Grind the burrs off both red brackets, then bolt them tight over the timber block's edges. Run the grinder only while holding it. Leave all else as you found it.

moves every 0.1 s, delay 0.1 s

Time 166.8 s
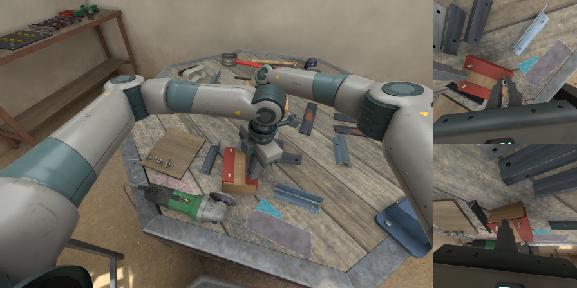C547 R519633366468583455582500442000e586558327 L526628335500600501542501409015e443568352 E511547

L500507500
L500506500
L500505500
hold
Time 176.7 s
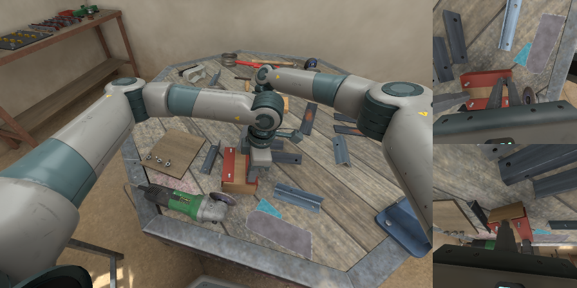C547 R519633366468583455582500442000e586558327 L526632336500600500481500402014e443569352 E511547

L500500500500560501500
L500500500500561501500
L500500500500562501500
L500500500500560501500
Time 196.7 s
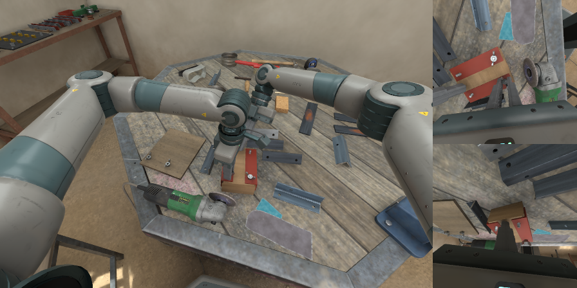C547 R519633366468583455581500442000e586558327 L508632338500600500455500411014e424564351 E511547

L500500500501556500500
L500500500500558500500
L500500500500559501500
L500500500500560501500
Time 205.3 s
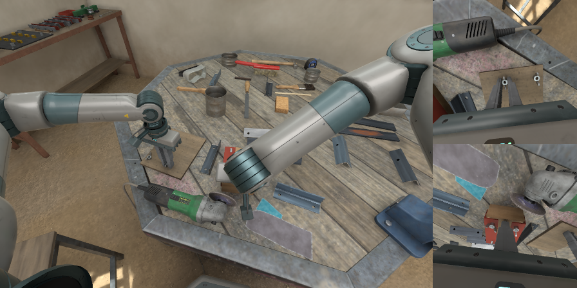C547 R516633335505587549401500511000e584534326 L453646357501600500407501537015e374564328 E511547

L501491499
L503481500
L509464501
L517451502500499501500e512476512
L530446502500494501500
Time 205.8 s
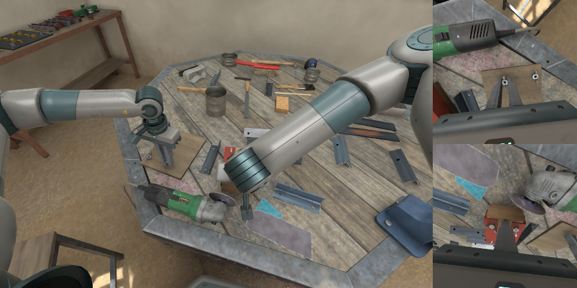C547 R516633335505587549401500511000e584534326 L454639357501600500407501537015e375560330 E511547

L542448504500486501500
L557461505500474500500
L568474506500464500500
L577485507500456500500e570492536
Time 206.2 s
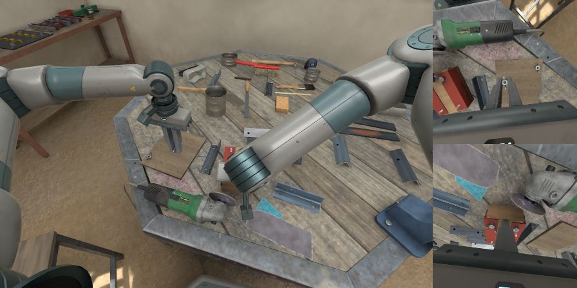C547 R516633336505587549401500511000e584534326 L468623359500600500402500519015e389554339 E511547

L581491508500451500500
L582494508501449500500
L582495508501449500500
L581496507501450499500
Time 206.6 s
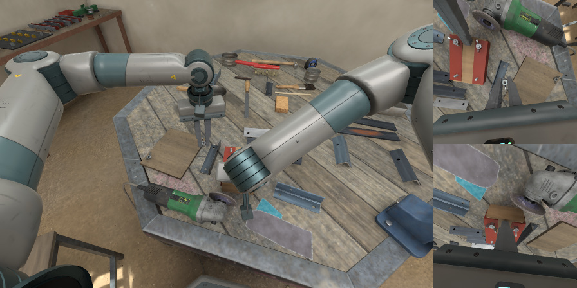C547 R516633335505587549401500512000e583534326 L493620362499600500406499466015e414552349 E511547

L577498507501454499500
L567504506501463499500
L554510505501474499500
L536515503501485499500
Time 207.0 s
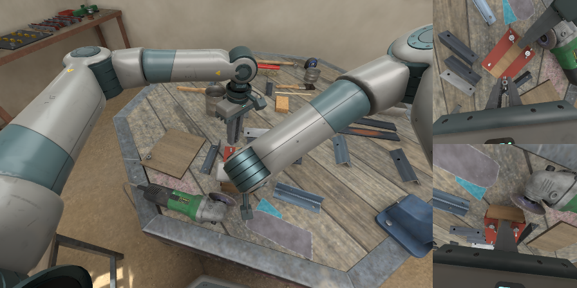C547 R516633335505587549401499511000e583534326 L517620364499600500433499426015e436553353 E511547

L521516502
L510514501
L504510500
hold
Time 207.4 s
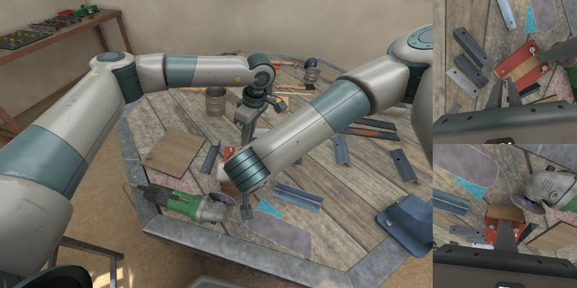C547 R516633335505587549401499511000e583534326 L525625365500600500440500420015e441556353 E511547

L500502500
hold
L500500500
hold
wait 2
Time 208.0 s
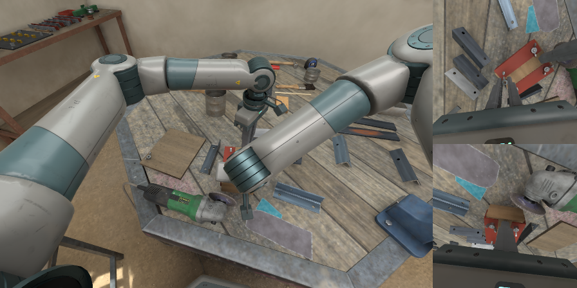C547 R516633335505587549401499511000e583534326 L525626365500600500440500420015e441556353 E511547

hold
hold
L499500500
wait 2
L502500499
L504500497
L507501495
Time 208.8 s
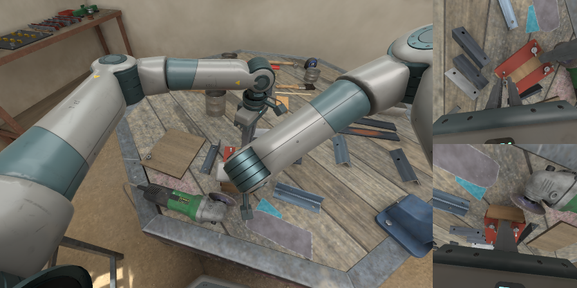C547 R516633335505587549401499511000e583534326 L525626365500600500440500420015e441556353 E511547

L509502494
L509504494
L508504495
L505505496
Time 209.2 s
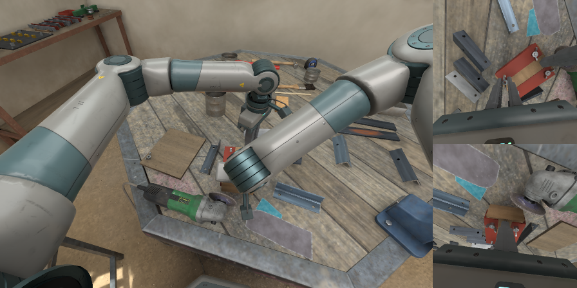C547 R516633335505587549401499511000e583534326 L528628363500600500440500420015e444557353 E511547

L502505498
L501506499
L500507499
L500506499
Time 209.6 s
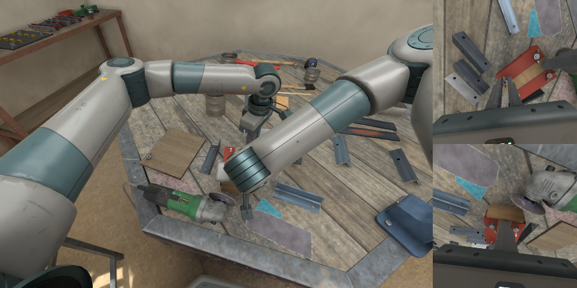C547 R516633335505587549401499511000e583534326 L529629363500600500440500420015e445558353 E511547

L500505499
L500503500
hold
hold
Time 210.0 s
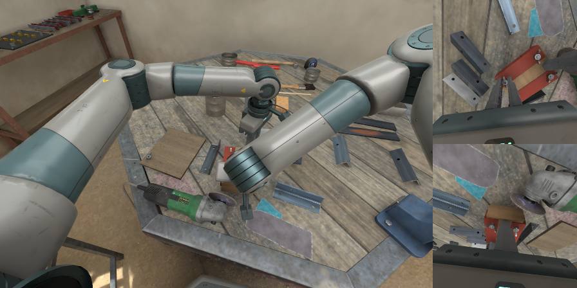C547 R516633335505587549401499511000e583534326 L529631363500600500440500420015e445559353 E511547

hold
L500500499500500500513
hold
hold
hold
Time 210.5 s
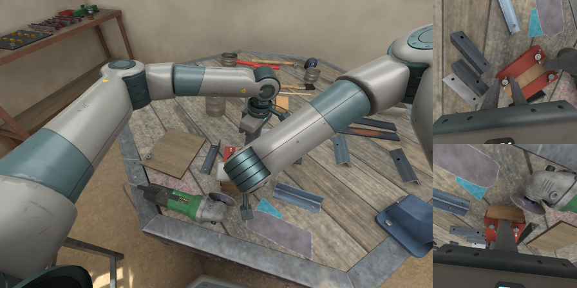C547 R516633335505587549401499511000e583534326 L529631363500600500440500420028e445559353 E511547

L500499500500500500508
L501497502
L501495504500500500504
L502493505
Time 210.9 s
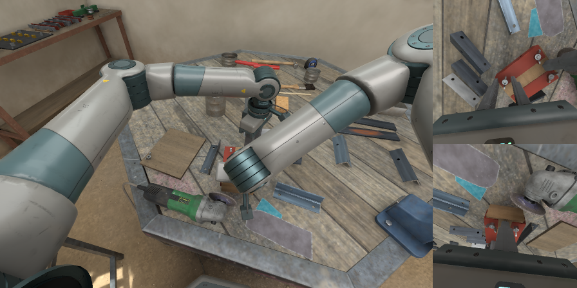C547 R516633335505587549401499511000e583534326 L529631363500600500440500420040e445559353 E511547

L501493506
L493495510
L486497515
L489499522
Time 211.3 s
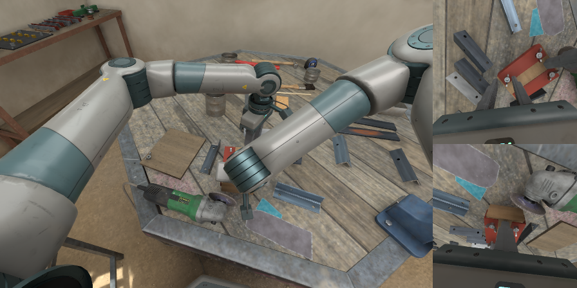C547 R516633335505587549401499511000e583534326 L528629366500600500440500420040e444558353 E511547

L499500525
L513500523
L522500516
L527500504
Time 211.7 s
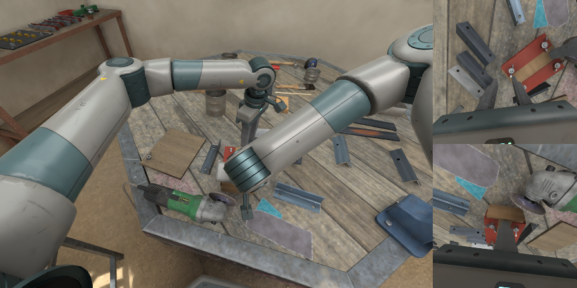C547 R516633335505587549401499511000e583534326 L528629373500600500440500420040e447558353 E511547

L528500492
L526500481
L521500476
L510500471
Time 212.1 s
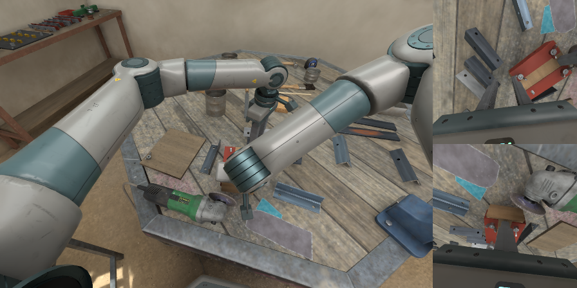C547 R516633335505587549401499511000e583534326 L537629371499600500440500420040e455558352 E511547

L495500472
L482500479
L474500489
L470500501499499500500
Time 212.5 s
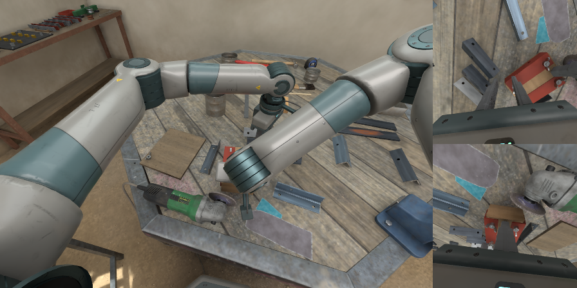C547 R516633335505587549401499511000e583534326 L535629363500600501440501420039e450558352 E511547

L470500512
R501507499499501500500 L475500521
L483500527
L498499528
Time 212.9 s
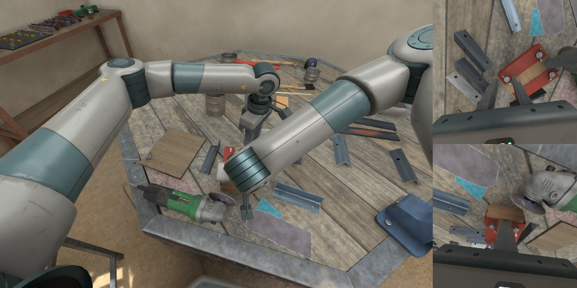C547 R516633335505587549401499512000e583534326 L527629367500600500440500420040e443558353 E511547

L511499526
L522499515
L528500503
L530500490
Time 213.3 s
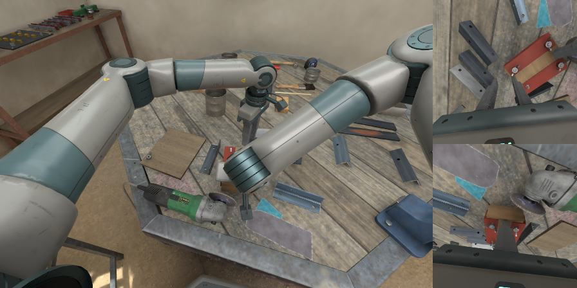C547 R516633335505587549401499512000e583534326 L530629374500600499440499420040e449558352 E511547

L528500482
L519500476
L508500472
L493500473
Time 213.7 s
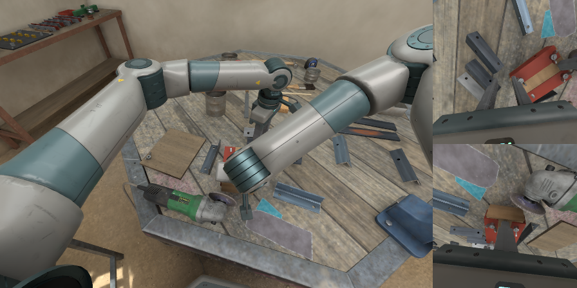C547 R516633335505587549401499512000e583534326 L538629369500600500440500420039e455558352 E511547

L483500477
L475500488e476497503
L472500501e473499502
L471499513e476497502
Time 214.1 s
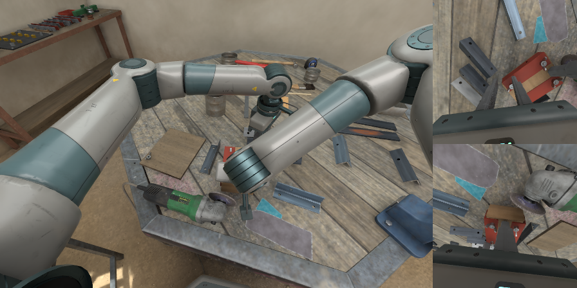C547 R516632335505587549401499512000e583534326 L533629363500600501440501420039e448557352 E511547

L473499521
L484500526
L498500528
L513500525
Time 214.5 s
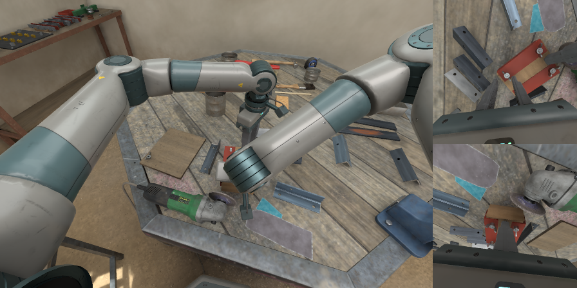C547 R516632335505587549401499512000e583534326 L526629369500600500440500420040e443557353 E511547

L522500518
L527500504
L528500491
L526499481
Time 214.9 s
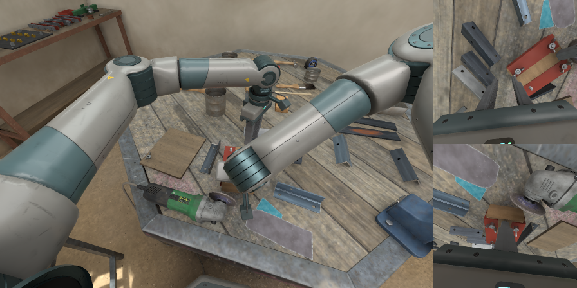C547 R516632335505587549401499512000e583534326 L532629374500600500440499420040e452557352 E511547

L522499475
L510499471
L495500472
L482500480
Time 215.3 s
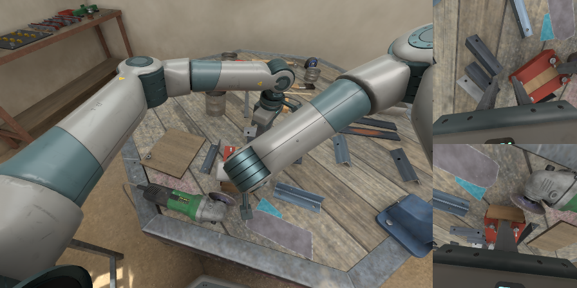C547 R516632335505587549401499512000e583534326 L538629366500600500440500420039e454557352 E511547

L474500489
L470500501
L470500512
L475500521
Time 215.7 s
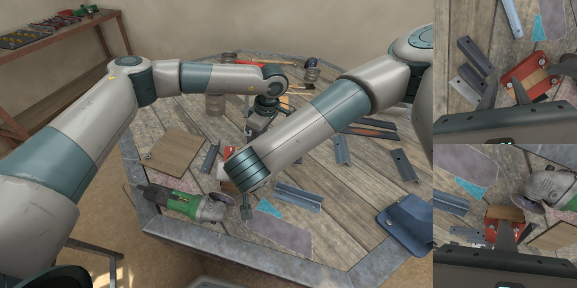C547 R516632335505587549401499512000e583534326 L531629363500600501440501420039e445557353 E511547

L483500527
L498500528
L511500526
L522500515
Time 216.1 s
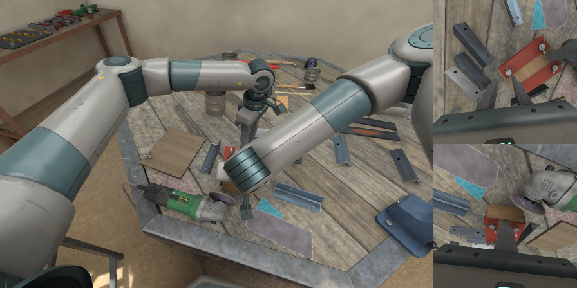C547 R516632335505587549401499512000e583534326 L527629371500600500440500420040e445557353 E511547

L528500503
L530500491
L528500484
L520499486
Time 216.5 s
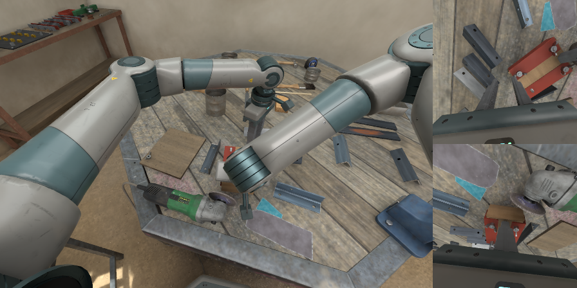C547 R516632335505587549401499512000e583534326 L535629373499600500440500420040e454557352 E511547

hold
hold
hold
hold
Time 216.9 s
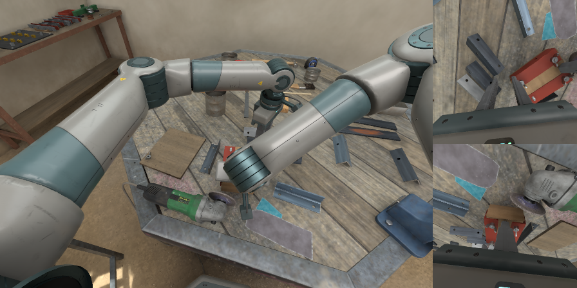C547 R516632335505587549401499512000e583534326 L538629370500600500440500420040e456557352 E511547

L499500489
L497500480
L490500474
L481500477
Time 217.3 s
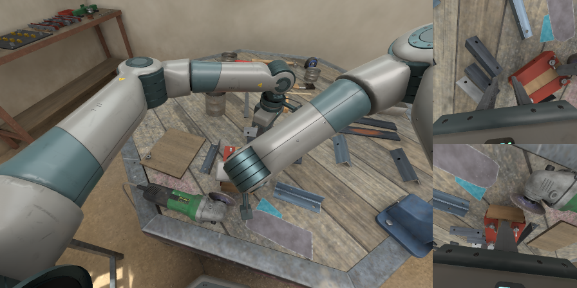C547 R516632335505587549401499512000e583534326 L538629366500600501440500420039e454557352 E511547

L475500490
L474501502499500500497
L479503506
L485505503499500501490
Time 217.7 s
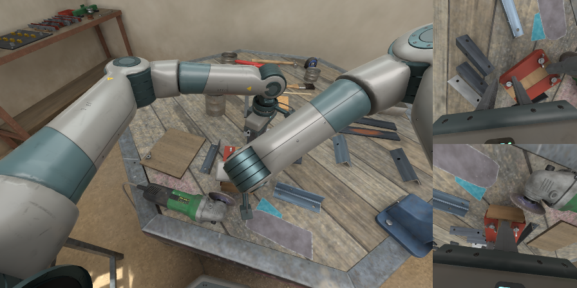C547 R516632335505587549401499512000e583534326 L531630364500600500440501420036e446558353 E511547

L491506500
L496505497
L498503497500500500500
hold
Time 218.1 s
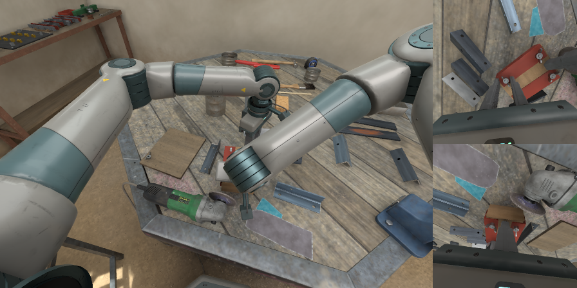C547 R516632335505587549401499512000e583534326 L528631364500600500440500420030e445558353 E511547

hold
hold
L500500500500500500470
hold
hold
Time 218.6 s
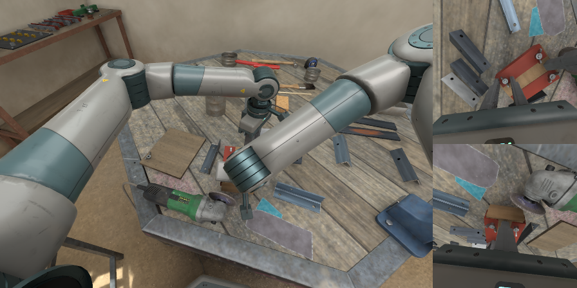C547 R516632335505587549401499512000e583534326 L528632363500600500440499420014e444559353 E511547

hold
L501500500501503500500
L501500500500518500500
L501500500500536500500
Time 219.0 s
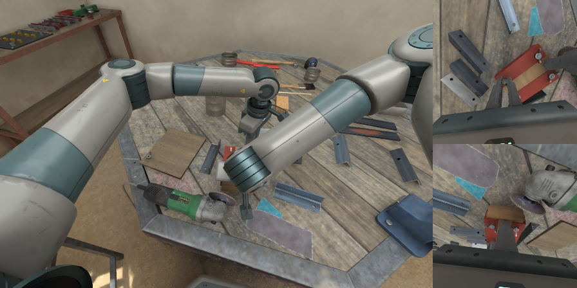C547 R516632335505587549401499512000e583534326 L528632363500600500436500423014e445559353 E511547

L501500500500550500500
L501500500500557499500
L500499500500559500500
L500499500500559500500
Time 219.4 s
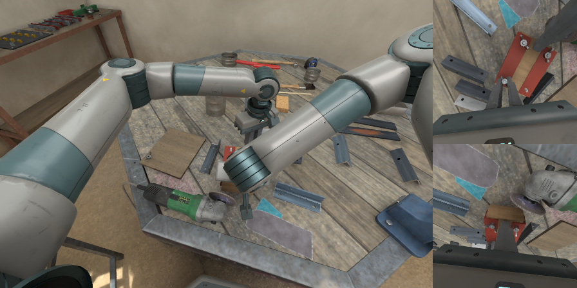C547 R516632335505587549401499512000e583534326 L528632363500600500404500471014e445558353 E511547

L500499500500559500500
L500499500500559500500
L499499500500560500500
L499499500500558501500
